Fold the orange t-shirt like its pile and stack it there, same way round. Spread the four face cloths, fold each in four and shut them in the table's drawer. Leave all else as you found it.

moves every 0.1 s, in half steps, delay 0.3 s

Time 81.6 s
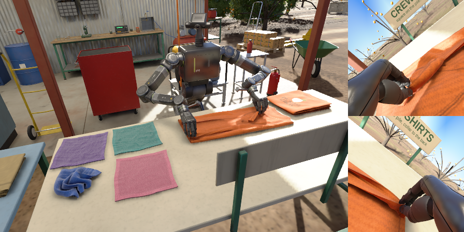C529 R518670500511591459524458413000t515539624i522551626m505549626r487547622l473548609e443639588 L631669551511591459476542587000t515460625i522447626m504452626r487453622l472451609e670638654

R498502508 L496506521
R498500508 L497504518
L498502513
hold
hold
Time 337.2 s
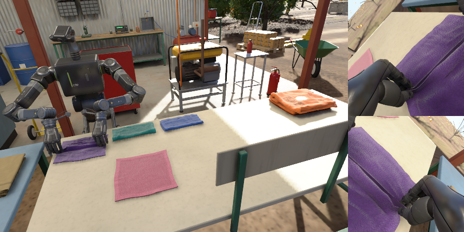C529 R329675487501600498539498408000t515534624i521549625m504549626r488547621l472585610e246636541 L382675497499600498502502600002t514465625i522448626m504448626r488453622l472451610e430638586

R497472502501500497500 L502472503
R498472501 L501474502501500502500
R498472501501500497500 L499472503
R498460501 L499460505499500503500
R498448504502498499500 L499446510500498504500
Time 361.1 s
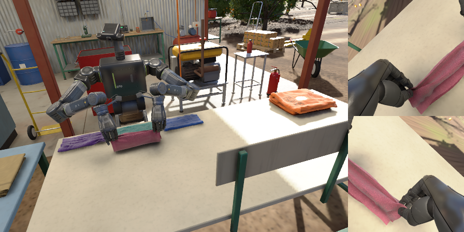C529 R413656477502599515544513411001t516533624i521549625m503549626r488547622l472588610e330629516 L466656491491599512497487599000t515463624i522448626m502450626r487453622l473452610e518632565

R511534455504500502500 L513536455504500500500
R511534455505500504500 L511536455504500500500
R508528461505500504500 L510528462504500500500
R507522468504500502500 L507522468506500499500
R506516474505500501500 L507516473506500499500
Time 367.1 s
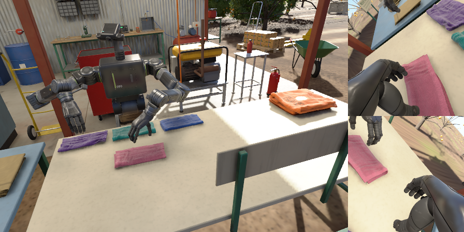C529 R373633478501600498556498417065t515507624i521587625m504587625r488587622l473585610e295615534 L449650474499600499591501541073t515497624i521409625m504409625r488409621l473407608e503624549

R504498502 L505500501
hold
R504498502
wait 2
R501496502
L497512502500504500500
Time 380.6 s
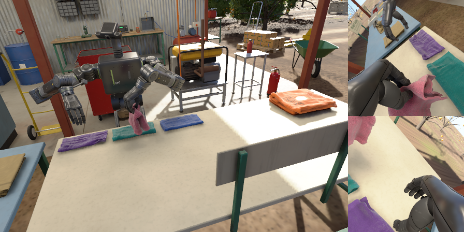C529 R363633505501600498557498418065t515507624i521587625m504587625r488587622l473585610e284615563 L434626510499600499597502524000t514464623i521450625m504449627r487452622l472451609e493613576

B446494501
B454495501
B464497500
B476498500
B489499500
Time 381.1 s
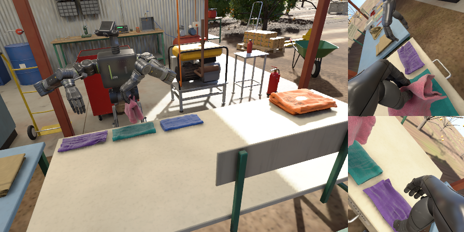C529 R354633532501600498557498418065t515507624i521587625m504587625r488587622l473585610e276615587 L425626538499600499597502525000t514464623i521450625m504449627r487452622l472451609e483613600

hold
hold
hold
hold
hold
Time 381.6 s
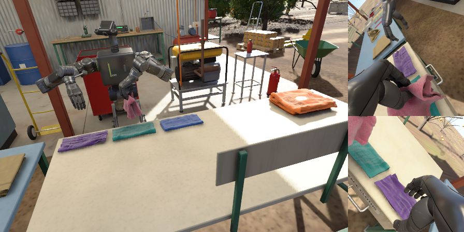C529 R350633542501600498557498418065t515507624i521587625m504587625r488587622l473585610e272615597 L421627548498600499597502525000t514464623i521450625m504449627r487452622l472451609e480613611

hold
hold
hold
hold
hold
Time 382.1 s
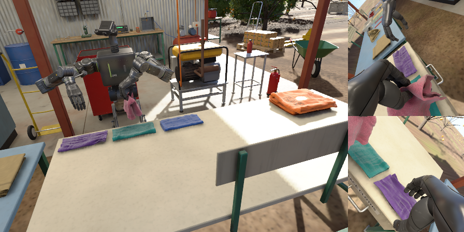C529 R350633542501600498557498418065t515507624i521587625m504587625r488587622l473585610e272615597 L421626548499600499597502525000t514464623i521450625m504449627r487452622l472451609e480613611

hold
hold
hold
hold
hold
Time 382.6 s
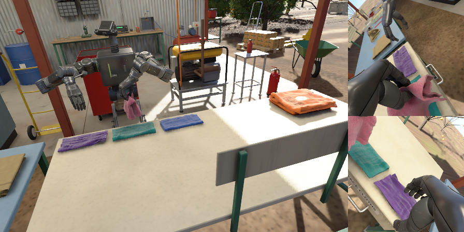C529 R350633542501600498557498418065t515507624i521587625m504587625r488587622l473585610e272615597 L421627547498600499597502525000t514464623i521450625m504449627r487452622l472451609e480613611

hold
hold
hold
hold
hold
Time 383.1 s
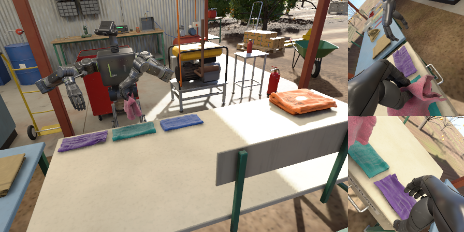C529 R350633542501600498557498418065t515507624i521587625m504587625r488587622l473585610e272615597 L421627547498600499597502525000t514464623i521450625m504449627r487452622l472451609e480613611

hold
hold
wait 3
R505528516497506499500
R508558530494510497500
R510576538493512495500
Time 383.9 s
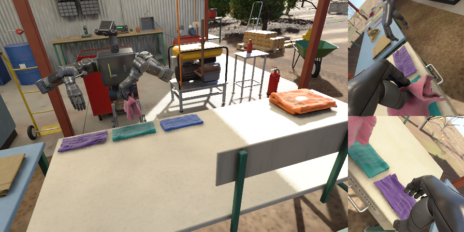C529 R350633542501600498557498418065t515507624i521587625m504587625r488587622l473585610e272615597 L421627547498600499597502525000t514464623i521450625m504449627r487452622l472451609e480613611

R510576538493514495500
R510576538493514495500
R509576536491514496500
R509576536491514496500
R510576538491512496500
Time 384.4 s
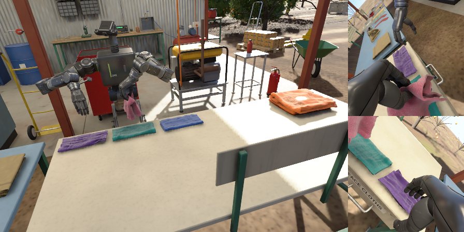C529 R352648548503600493549492413065t515507624i521587625m504587625r488587622l473585610e267620604 L421627548498600499597502525000t514464623i521450625m504449627r487452622l472451609e480613611

R514578540482510492500
R517578541472506488500
R521580544467504487500
R522580543464502486500e501558546
R521578541464502486500
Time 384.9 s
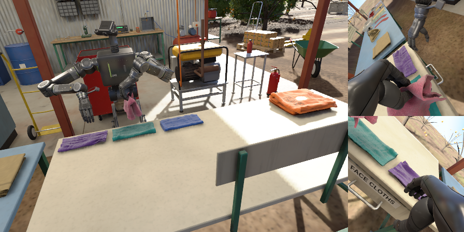C529 R354668557508598482539480410065t515507624i521587625m504587625r488587622l473585610e265628612 L421627547498600499597502525000t514464623i521450625m504449627r487452622l472451609e480613611

R522574538464504486500
R526562529462506487500
R532548519461506488500
R536540510462508490500
R536538507462508490500
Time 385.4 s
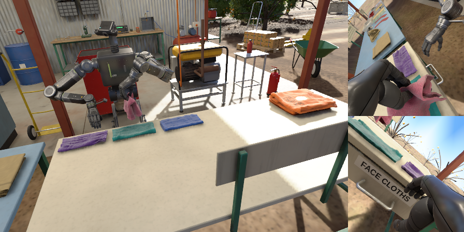C529 R360687566518587455532451419065t515507624i521587625m504587625r488587622l473585610e267645625 L421627547498600499597502525000t514464623i521450625m504449627r487452622l472451609e480613611

R535538508462508490500
R536540510461508488500e559558526
R536538510462508487500e566554518
R536538507463508489500
R536540507462508490500
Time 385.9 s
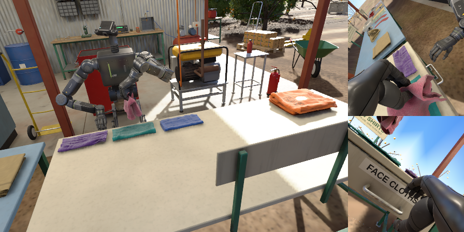C529 R368698567522566428521425437065t515507624i521587625m504587625r488587622l473585610e280663635 L421627547498600499597502525000t514464623i521450625m504449627r487452622l472451609e480613611

R535536508464506490500
R522522506477504492500
R509508504
R501500502498500501500
hold
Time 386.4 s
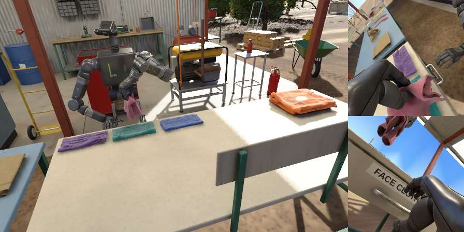C529 R376706568522541412510409460065t515507624i521587625m504587625r488587622l473585610e294673637 L421627548498600499597502525000t514464623i521450625m504449627r487452622l472451609e480613611

hold
Rt505502501i500503500l500501500
Rt529517500i501512499m500511501r499504500
Rt551542488i503537489m500530499r499516499l497508497
Rt550565469i505548477m500551488r497538492l492522490
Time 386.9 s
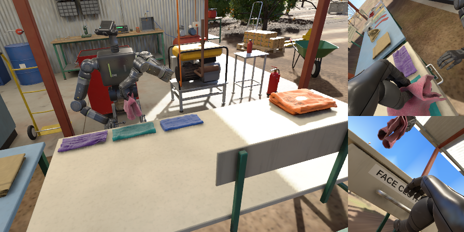C529 R377707569522537410509407464065t515507624i521587625m504587625r488587622l473585610e297674637 L421627548498600499597502525000t514464623i521450625m504449627r487452622l472451609e480613611

Rt521574455m501552478r496545484l488533479
Rt492560460i502519485m501535478r496535482l490530478
Rt484535475i501507493m501514489l494518484
Rt494511490i500500499l497508491
R500498500t497502499i499483510m500490508r500498501l499502498
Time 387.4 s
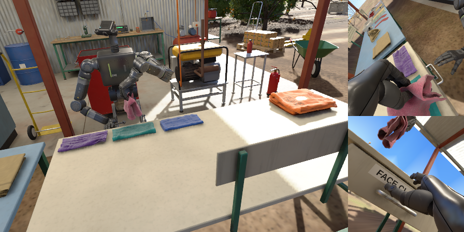C529 R377707568522537410509407464052t575568598i525634607m504637616r485623615l467604603e297674637 L421627548498600499597502525000t514464623i521450625m504449627r487452622l472451609e480613611

Rt501497503i498460512m500466516r502480510l501493505
Rt502496504i498451504m500445510r503457511l504473511
Rt503495505i498460494m500449500r503449501l506457505
Ri499480494m500469494r502460492l506459495
Ri499492496m500489496
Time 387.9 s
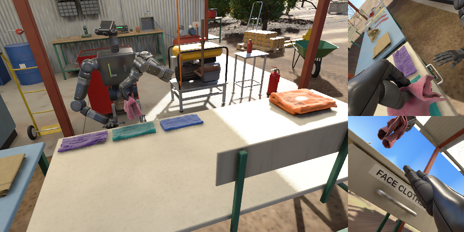C529 R377707568522537410509407464014t561601575i525621611m505638614r483633607l461618591e297674637 L421627548498600499597502525000t514464623i521450625m504449627r487452622l472451609e480613611

Rm500495496
Rm500497497
Rm499492504l501495503
Rm499492504l500494503
Rm500492504l500494503
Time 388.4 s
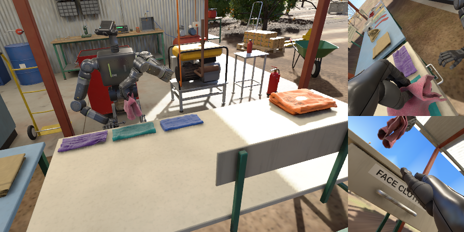C529 R377707568522537410509407464000t564596580i523581605m505585612r486578606l469569591e297674637 L421627548498600499597502525000t514464623i521450625m504449627r487452622l472451609e480613611

Rm500492504l501494503
Rm500492503l501494503
Rm500492503
Rm500496503l500499503
Rm500499503l500501503
